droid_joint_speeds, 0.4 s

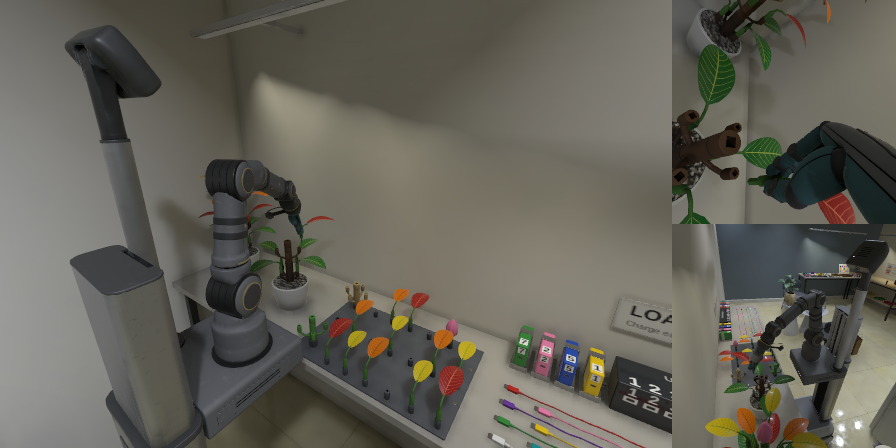R joints -13 2 13 112 -4 26 -23, 472 190 297, 21 -21 -96, 71 71 0, 4, tips 13 29 104, 20 43 106, 6 47 105. Torso joints 582. Base. Camera -299 -597 715, 74 59 -34, 62 -78 -2

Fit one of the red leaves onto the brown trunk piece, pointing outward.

[-0.01, 0.00, 0.01, 0.02, -0.04, -0.02, 0.05, 1.00, 0.000, 0.000, 0.000, 0.000, 0.000, 0.000, 0.000, 0.000, 0.000, 0.000, 0.000, 0.000, 0.000]
